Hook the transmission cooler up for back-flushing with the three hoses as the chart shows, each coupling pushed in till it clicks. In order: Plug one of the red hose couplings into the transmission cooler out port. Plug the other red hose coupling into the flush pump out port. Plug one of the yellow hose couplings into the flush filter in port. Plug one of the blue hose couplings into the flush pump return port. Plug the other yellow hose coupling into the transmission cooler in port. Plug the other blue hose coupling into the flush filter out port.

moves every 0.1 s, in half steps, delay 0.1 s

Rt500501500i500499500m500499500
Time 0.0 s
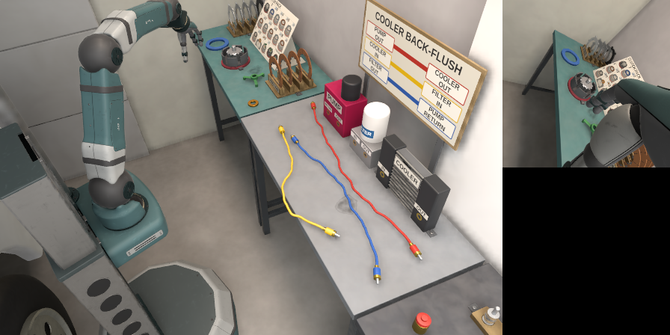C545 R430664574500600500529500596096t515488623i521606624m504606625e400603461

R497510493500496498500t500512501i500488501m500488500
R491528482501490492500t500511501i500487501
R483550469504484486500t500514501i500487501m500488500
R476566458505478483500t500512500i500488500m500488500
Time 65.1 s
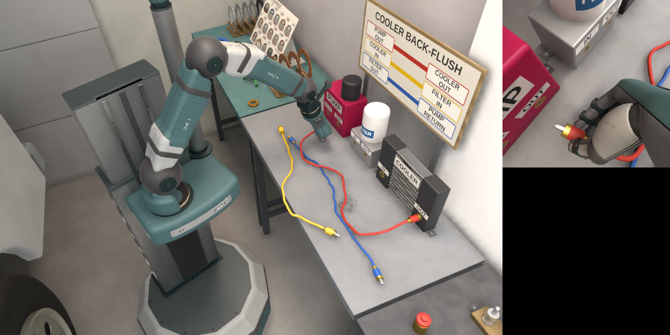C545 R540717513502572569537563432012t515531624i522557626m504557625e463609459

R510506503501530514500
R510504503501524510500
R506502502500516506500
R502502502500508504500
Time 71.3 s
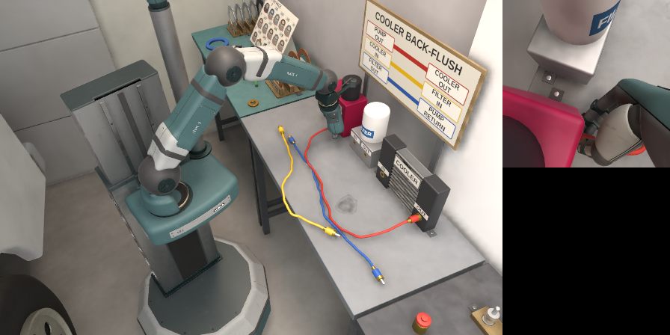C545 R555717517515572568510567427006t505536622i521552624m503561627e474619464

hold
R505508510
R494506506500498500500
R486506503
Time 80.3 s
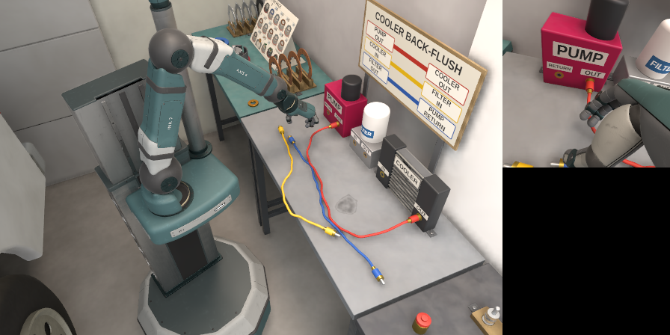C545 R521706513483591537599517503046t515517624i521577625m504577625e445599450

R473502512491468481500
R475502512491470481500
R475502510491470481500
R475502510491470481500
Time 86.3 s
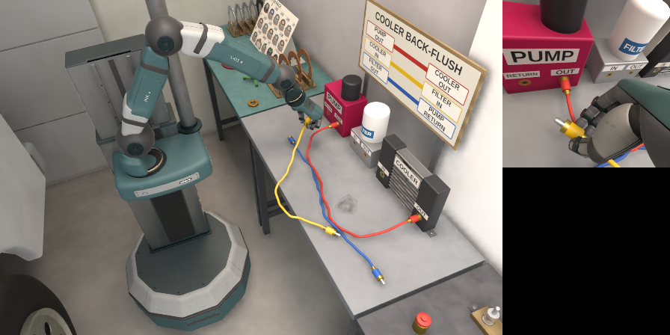C545 R529706510486591540587531461011t516532624i522561626m504557626e435605482

R538500454507534519500
R536502452504534517500t501515496i499491497
R535502450504534517500t501514496m500494497
R533504449504534517500t501515495
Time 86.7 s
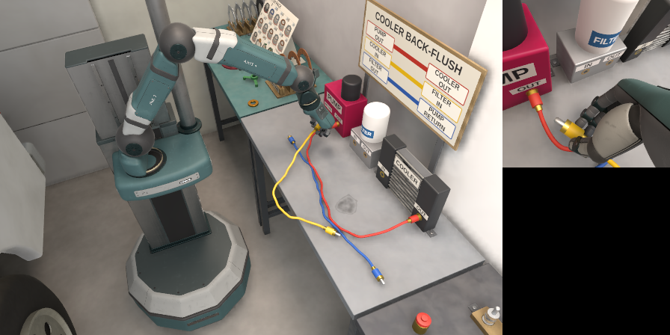C545 R537706501484587547570544444011t516532625i521561626m504557626e443609480

R531506449504534517500t501515496
R531508451504534517500t501516495i499490497m500493497
R532514455502536518500t501515495i499491497m500494497
R532520463502534518500t501517495i499490497m500493497
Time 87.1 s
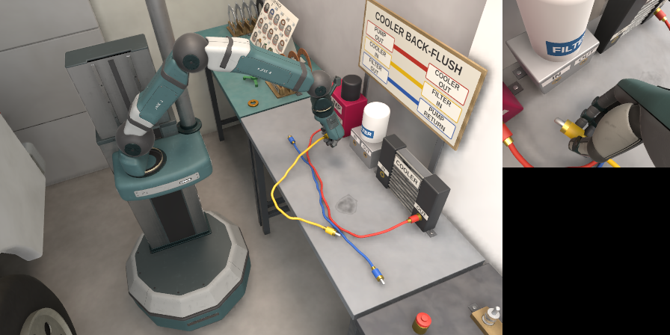C545 R545708490486583554545554429011t516532625i521561626m504557626e453617477

R533530473503532520500t501518494i500488496m501492497
R531538484501530520500t501520493i500487495
R525538494500526516500m501492496
R517532502500518510500
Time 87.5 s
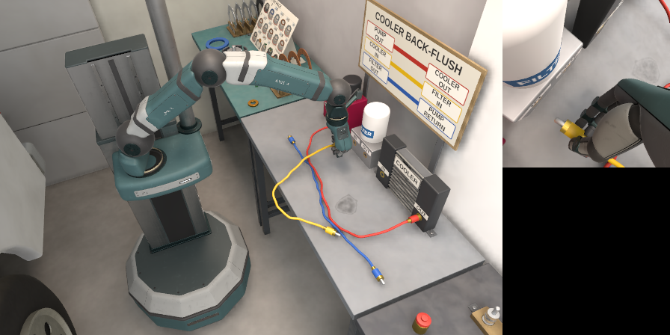C545 R551714487487580558523560423011t516533625i521560625m504557626e461626475

R507516504499508504500t501518494i499489496m500493496
R502506501t501515495i499491497m500494497
R500500500500500500500
hold
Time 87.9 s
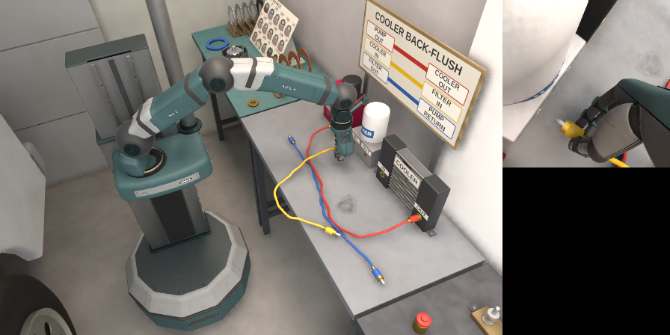C545 R552717487488580559517560422011t516532625i521560625m504556626e465632476

R500498500500500498500
R504498501501498487500
R509498504501498477500
R510500506501496469500
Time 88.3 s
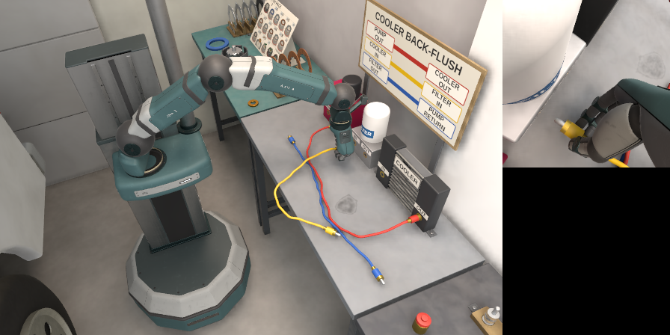C545 R553717488493580559522559422011t516532625i521560625m504556626e463629476

R512500505501496469500
R514498505t501516495i500490497m501493497
R516498506500500492500t501515495i500491497
R516502506
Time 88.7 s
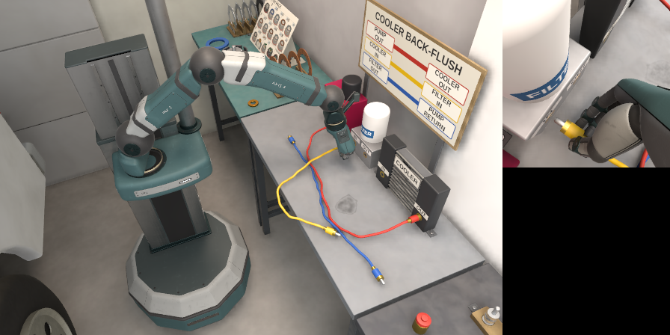C545 R557717489504581559531555423011t516532625i521560625m504556626e460625476

R514500505500500500500m500494497
R511498503
R511500503
Rt501517495i499490497m501493497
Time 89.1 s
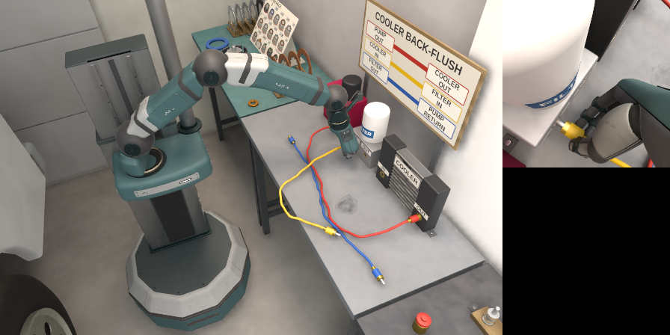C545 R559717490503580559531555423011t515532624i521560625m504557626e462627476

Rt502519494i499489496m501492497
Rt503521493i499488495
hold
Rt503523492i500486495m500491496
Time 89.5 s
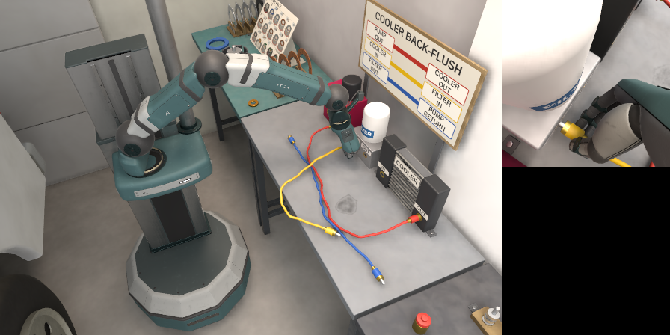C545 R559717490504580559531555423011t515532625i521560625m504556626e462628476

R500500502t504532487i499481492m500488494
R503500503t505537483i499477490m501486493
R507500504500498500500t505536483i499478490
R509500504t505533485i500479491m501487493
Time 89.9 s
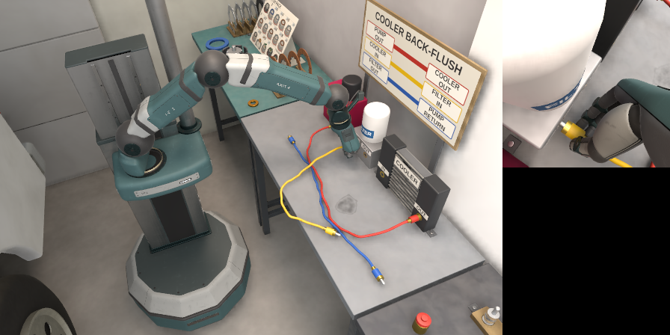C545 R560717490503580559532555423010t514533625i519559625m505556626e463628477

R516500506500498498500t505536483i501477490m500486493
R523502511501500496500t507540479i502474488m500484492
R528504512501500496500t508542478i504473488
R526504512
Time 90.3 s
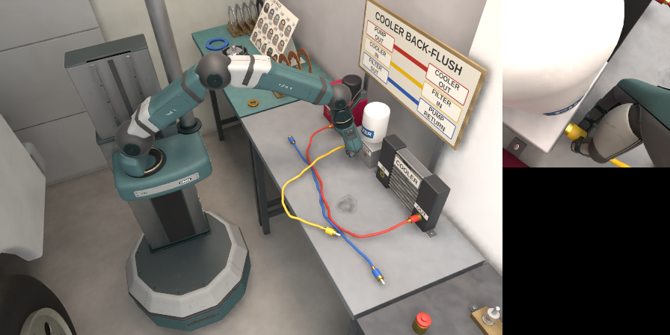C545 R562717491504580559533555423010t511533624i518559625m501556626e464630477

R524504513499498496500i500473487m505484492
Rt511543478i500473487m505483492
R520506514
hold
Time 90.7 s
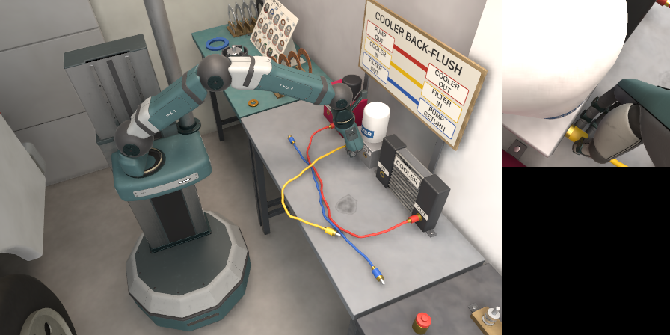C545 R563717491504580559533555423011t509532624i521557625m502558627e465631477

R510508514m502479489
R492514510500500502500t508536481i500480490m501481490
R483518506499500504500t506529485i500484492m501484491
R474520504499500506500t505523489i500489495m503485492
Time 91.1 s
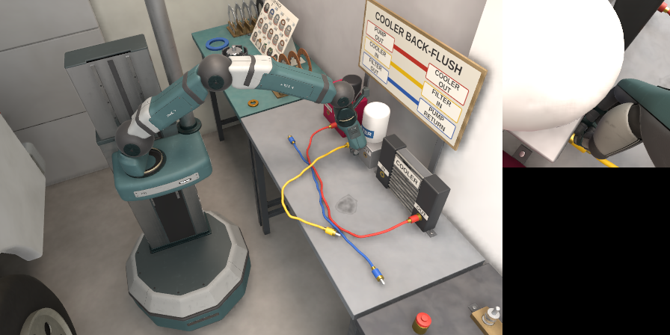C545 R565715490505580559534554423000t514542622i519549622m501557627e464630477

R472520505t503518492i501493497m504487493
R479520507t503513495i502496499m501489495
R485520508t502508497i500499500m500491496
Rt500503499i500502501m500493497
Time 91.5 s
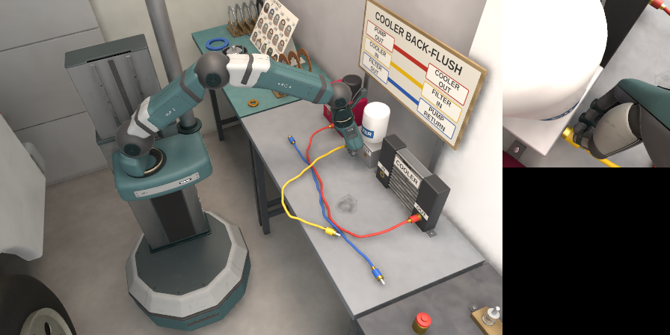C545 R562715490505580559533555423000t516542622i521550623m504557627e463629476

Rt500501500i500503501
R492516508m501494497
R497508503t499496501i500506501m500500498
R497496495500502502500t499486501i500515501m500511499
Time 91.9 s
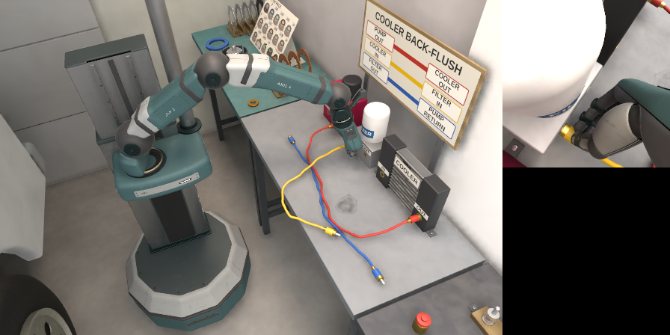C545 R561715490504580559533555423001t517539623i521554624m504557627e463628476

R490482486500500500500t498478501i501520501m500521500
R482468478498496499500t499479501i500518501m500518500
R475460473495484495500t499488500
R470462477492474492500t500495500m500503499
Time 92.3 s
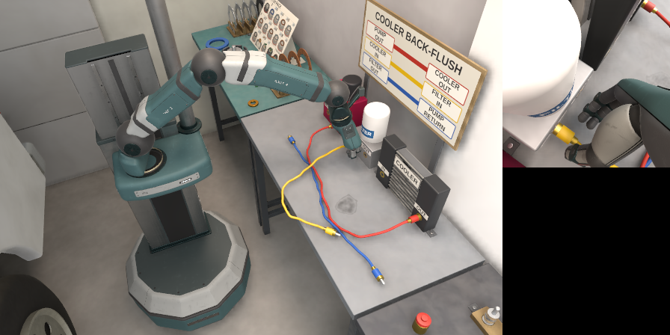C545 R558710486503581558537553424043t515518625i522575626m504576626e459624475

R466468486491468488500
R464476496491466488500
R465482507489466490500
R465488515489466490500
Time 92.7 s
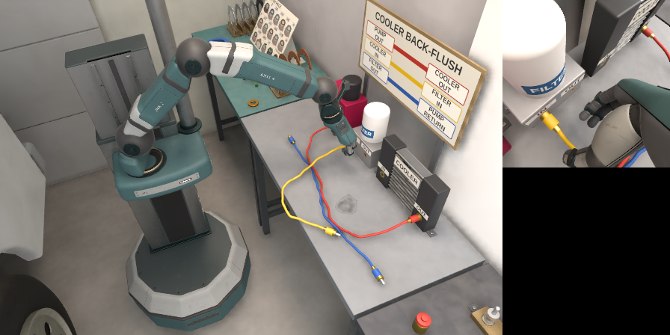C545 R551705484497585552558544431045t515516624i521576626m504577625e451615474

R464492521489466490500
R465494525489466490500
R465498527489466490500
R464500529487466491500
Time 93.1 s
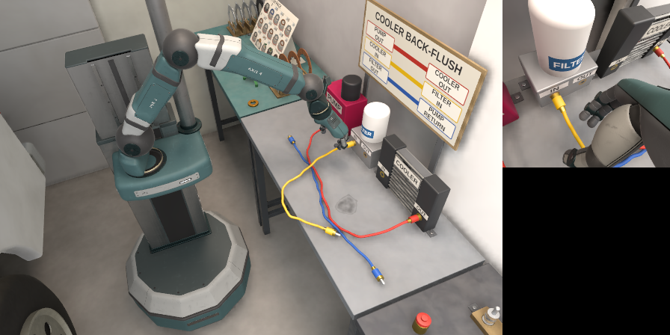C545 R544704488491590544576534445045t515516625i521576626m504577625e444610476

R464500529487466491500
R464500529487466491500
R464502531487466491500
R465502533487466489500
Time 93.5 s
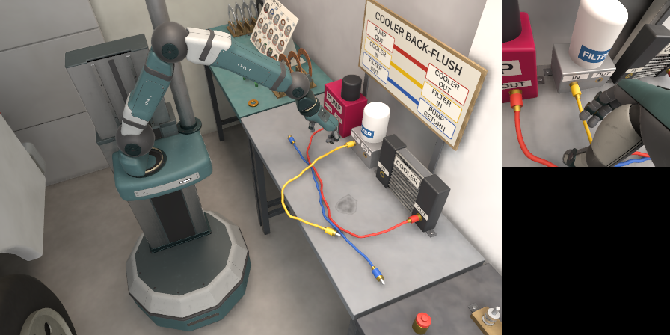C545 R536704494488594533589524463045t515516625i521576626m504577625e438606477

R464502531487466489500
R464502529487468489500
R466504529487468489500
R466504529487468489500
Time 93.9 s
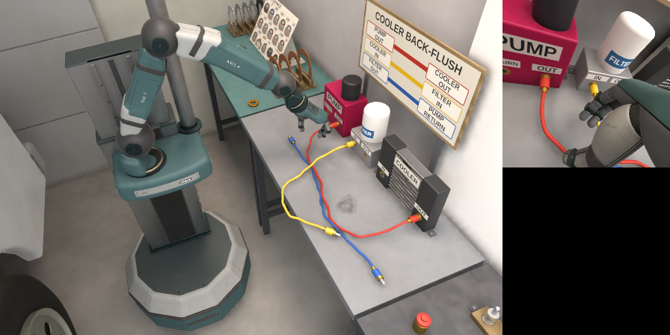C545 R530705499490597523597515481045t515516625i521576626m504577625e434603479

R464504529487468489500
R464504529485468489500
R464506529485466489500
R466506529485468489500
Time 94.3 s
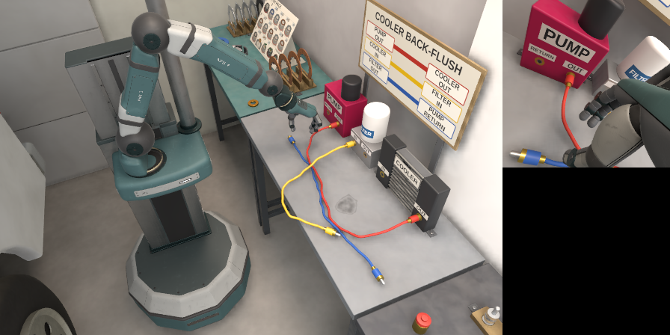C545 R522706504494599509600505506045t515516625i521576626m504577625e427600480

R466506529487470489500
R466506529487472489500
R473506523489476490500
R481504517492482494500
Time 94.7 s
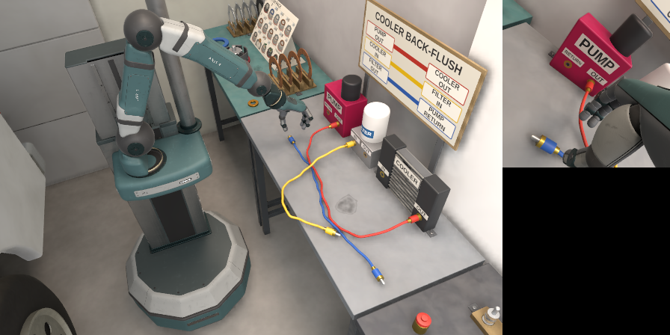C545 R516707509501600500597499526045t515516625i521576626m504577625e423599481

R490500509
hold
R499500502500500500500
hold
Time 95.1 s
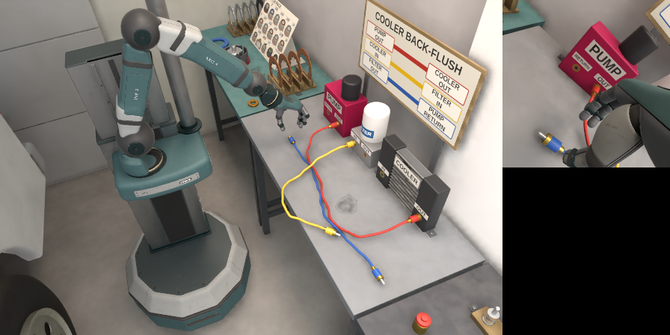C545 R515707510503600498596498529045t515516625i521576626m504577625e422599481

R500506500t500507500i500494500m500495500
R500532498
R501560498i500494500m500495500
R504572499500502500500t500505500i500494500m500495500
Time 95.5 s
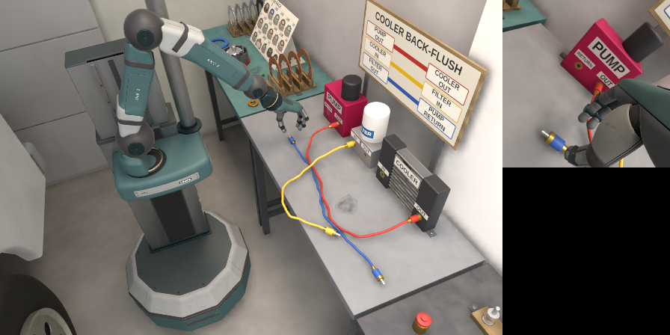C545 R515714510502600498596498529034t515523625i521571626m504572625e426600482

R502564500t500504500i500494500m500495500
R500546498t500504500i500493500m500495500
R500530498t500505500i500493500m500494500
R500514500t500505500i500493500m500494500
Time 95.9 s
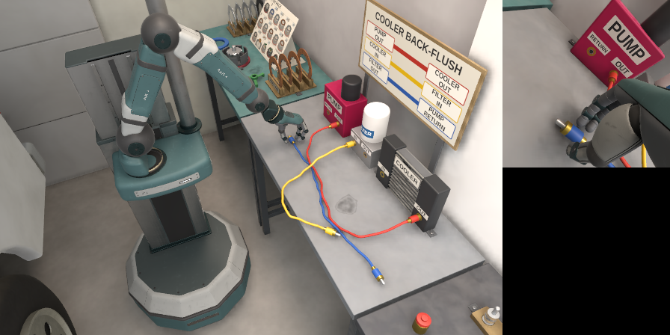C545 R515724510502600498596498529023t515527625i521563626m504566626e433604484

Rt500505500i500493500m500494500
Rt500505500i500493500m500494500
Rt500500499i500498499m500494500
R498500500500500500500m500494500
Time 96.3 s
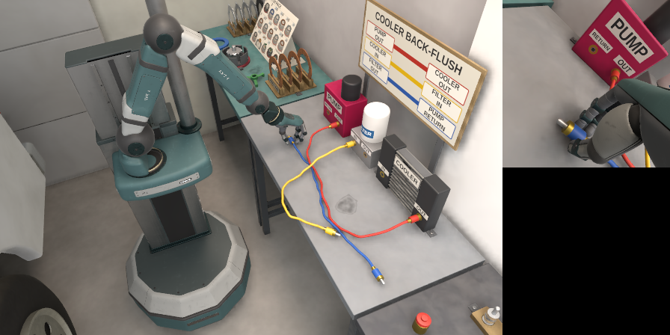C545 R515724510503600498596498529015t515530625i522559627m504560626e434604484

Rt500500499m500494499
R500500500m500494500
Rt501508499i499495499m500499499
Rt501514496i499491497m500498498
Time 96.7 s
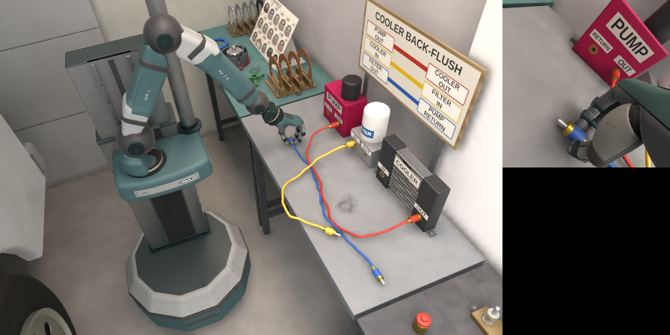C545 R515725510503600498596498529014t515528624i521558625m504555626e434604484

R500500498502502500500t501513497i499492498
R500498498508512500500t500509498i500494498
R499498496516522500500t500507499m501498499
R499498496521528501500t500506499i500495498
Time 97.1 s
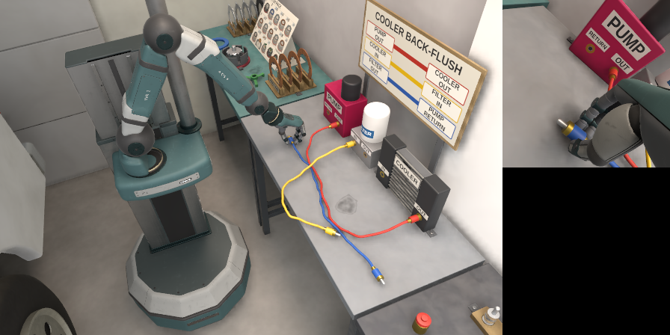C545 R515724510502600504598497521013t515529624i521558626m504556625e434604484

R499498496522528499500t501506499i500496499
R497498495524528496500i500497499m500499499
R497498495524528496500t501505498
R497498495525526494500t501505499
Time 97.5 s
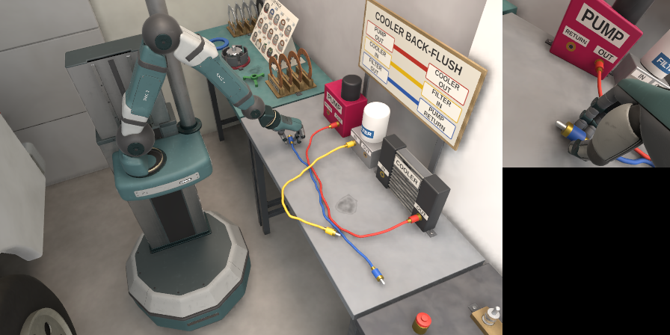C545 R515724510506598518600494503013t514529625i522558626m504556625e433604483

R497500497524524490500
R497500497522520490500i499497499
R497500497520518491500m500499500
hold
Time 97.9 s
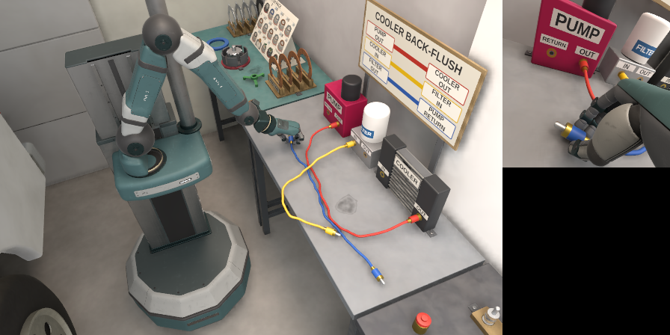C545 R515724509517593533598488484014t514529625i521558626m504556625e434604483

R498500499505504497500
hold
hold
hold
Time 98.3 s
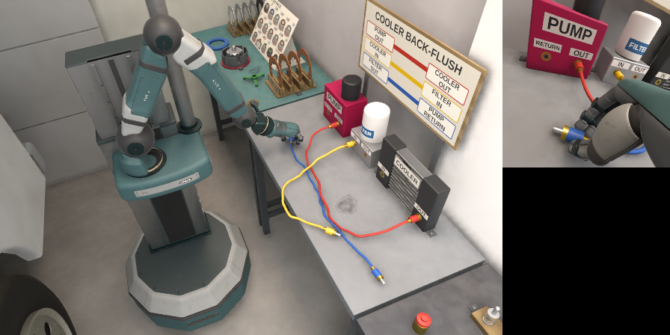C545 R515724509519592535597487482013t515529625i521558625m504557626e434604483

R502500501489492505500
R503502503482484509500
R502502501483486508500
hold
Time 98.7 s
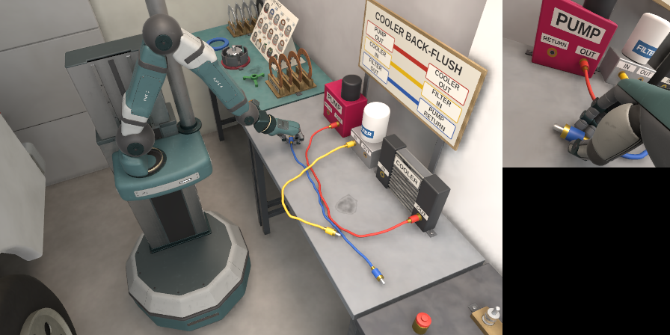C545 R515724510513595529599490489013t515529625i521558625m504557626e434604483

hold
hold
R500480500502502501500t500509498i500495499m500497499
R503460503503504503500t501515496i500491497m500495498
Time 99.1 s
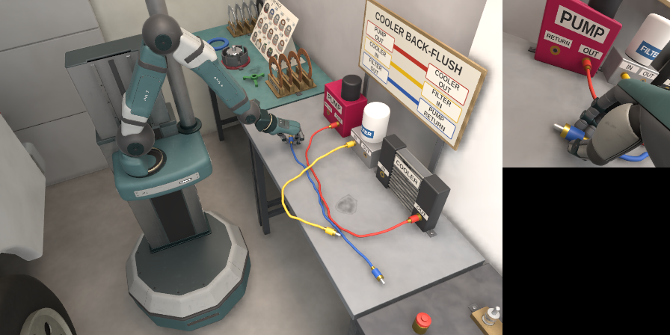C545 R515723509511595528599491490013t515530625i521558625m504557626e432603483

R510448508508510506500t501519494i499489496m500493497
R518456514515516513500t501514495i499490496m500494497
R523468517519522518500t501509497m500496499
R524476521521526519500t500496503i501500502m500500502
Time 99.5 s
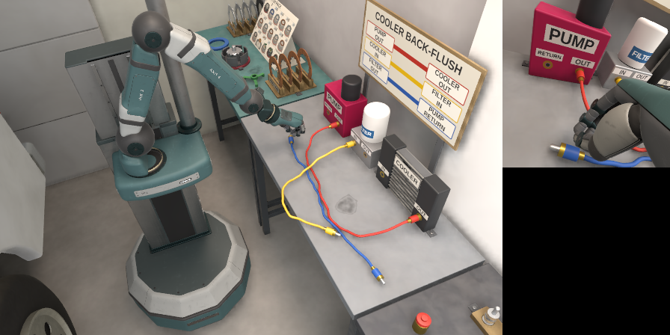C545 R518714512507593536598501479000t515542621i520551623m504550623e428601482

R524484521521526519500
R524486521519526518500t500499502i501499501
R524490521517526519500t500503501
R514494513511518512500t500504500
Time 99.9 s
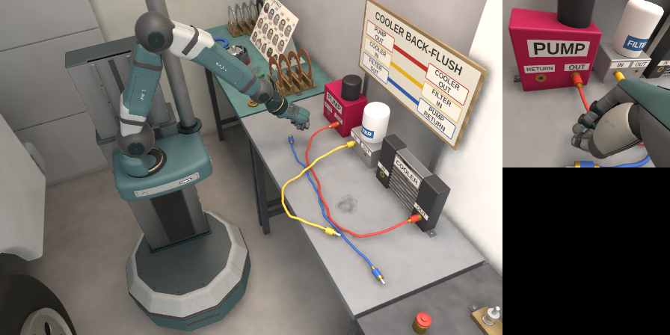C545 R522711516503589546592515464000t515539624i522551625m504551625e429602483

Rt500502499i499498499m500499500
Rt501509497i499493498m500497499
Rt501508497i499494498
R497500497498496499500t501502499i500500499m500503500
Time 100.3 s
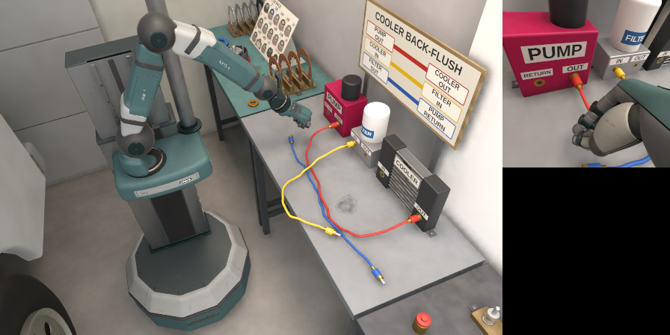C545 R523711518502587549589520460000t515541624i521551625m504549625e431602483

R494500493495492495500t501488501i501516502m500511501
R489500488490486492500t501477501i501521501m499523502
R486500485485480491500t500477501i499520500m500524501
R481502482483476490500i499515499m500517500
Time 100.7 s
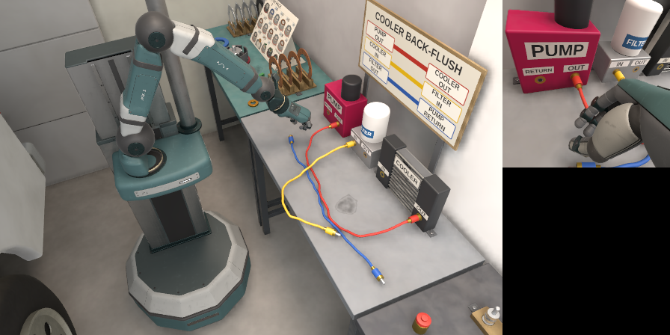C545 R521711515502590543594514468030t515524625i522568626m503569626e429601483

R481502482483476488500m501508499
R481502480480476486500
R481500480480476486500
R483502481481476488500
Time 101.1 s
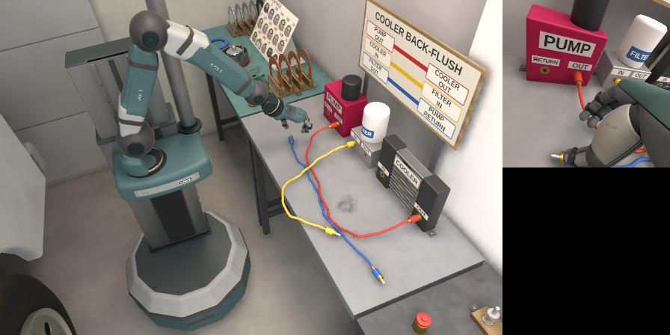C545 R517712511504595531599501483045t515517625i521577626m504577625e426600481

R484502483481478490500
R486502487485482491500
R489500490490488492500
R493500496493494498500
